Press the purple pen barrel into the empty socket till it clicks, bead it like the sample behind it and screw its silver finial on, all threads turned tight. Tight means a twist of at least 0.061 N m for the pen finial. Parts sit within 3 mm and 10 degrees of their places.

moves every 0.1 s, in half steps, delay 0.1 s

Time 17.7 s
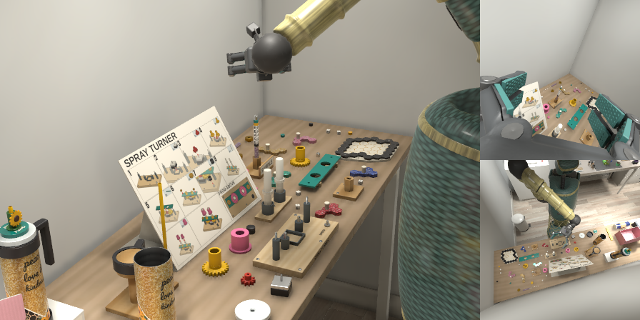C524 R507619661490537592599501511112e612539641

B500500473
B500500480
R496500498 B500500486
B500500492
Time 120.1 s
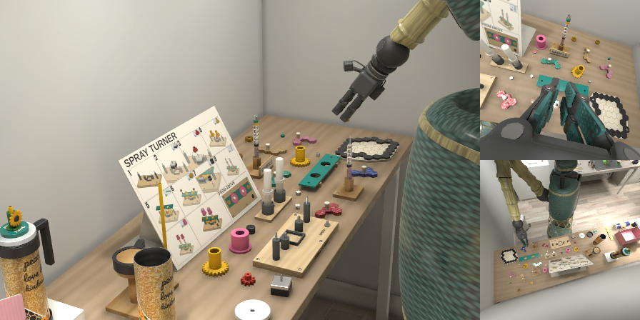C524 R568670706450582528549500587013e659533639

R491518461497490499500
R496526486
R498520497
R499510498
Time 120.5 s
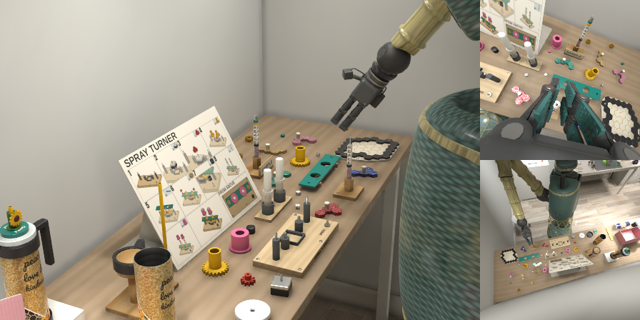C524 R566673696448582524542500591013e660533641

hold
hold
hold
hold
hold
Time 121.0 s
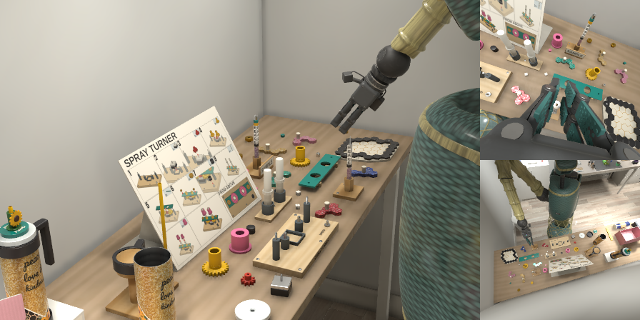C524 R566674696448582524542500591013e660534642

R511502498
R521506496
R519508496
R508510498
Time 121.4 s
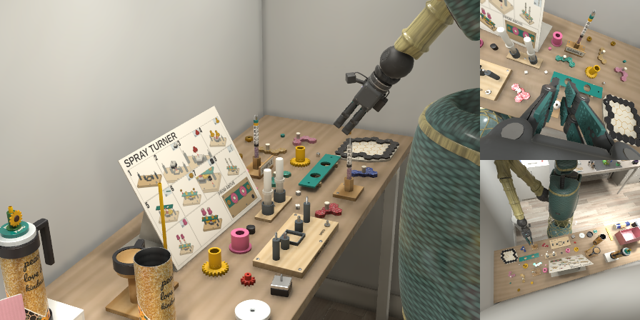C524 R568675696448582524542500591013e663534642

R500512500
R497510499
R499506498
hold
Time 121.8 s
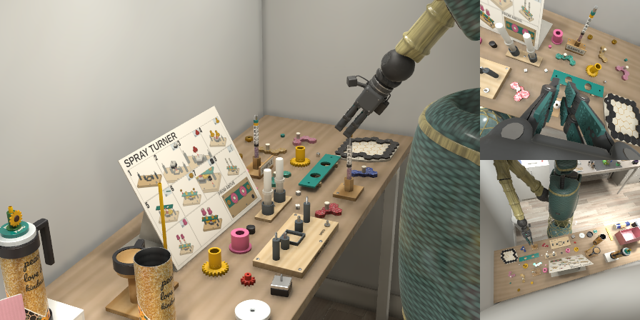C524 R569677696448582524542500591013e663536644

hold
hold
R500514500
R503528501
R501530502
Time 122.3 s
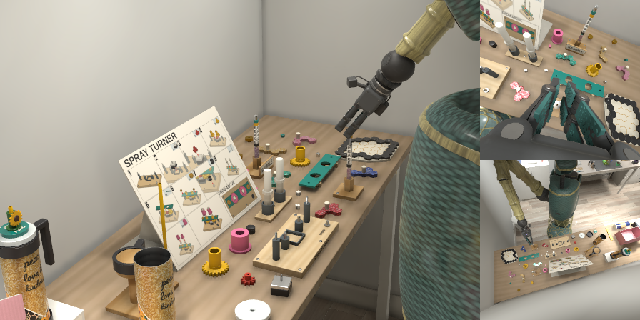C524 R569678695448582524542500591013e663536646

R501520502
hold
R499502498500500500519
hold
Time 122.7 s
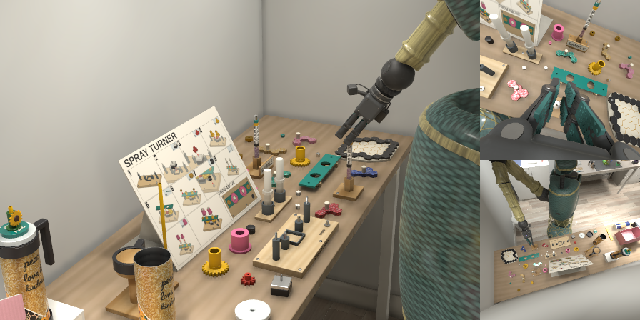C524 R569683696448582524542500591013e664539651

R500500500
hold
hold
hold
R502476499
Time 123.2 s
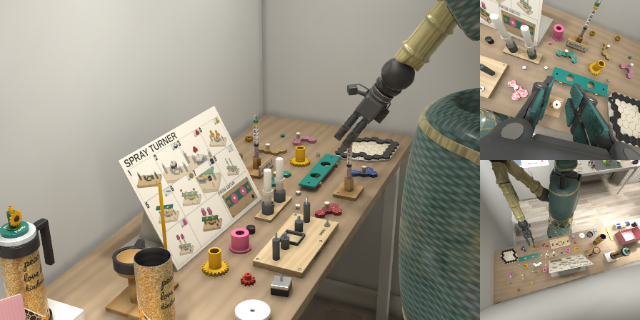C524 R569683696448582524542500591032e664539651

R502450499
R501426506502502499500
R499424522502504499500e497466434
R486458558500510500500e477488481
